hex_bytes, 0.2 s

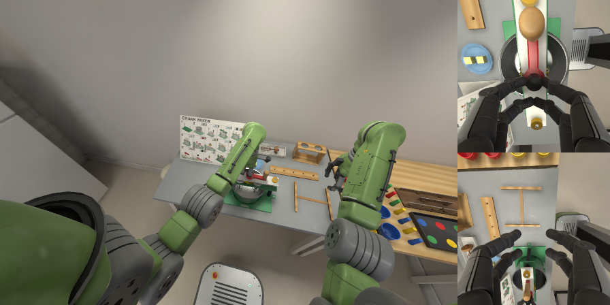R 424 544 318, 0 100 1, -21 1 -98, 40, tips 19 -28 147, 18 28 147, -18 28 146, -18 -28 146. L 90 632 427, 0 100 0, -29 0 -96, 19, tips 18 18 147, 18 -18 146, -18 -5 142, -18 6 142. Base. Camera 839, 0 75 66, 100 0 0

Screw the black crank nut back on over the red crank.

800800800800800800AF38008008008008008008008008008008008008117AA8037FB7FDD43F5F800800800800800800800800800800800800800800800
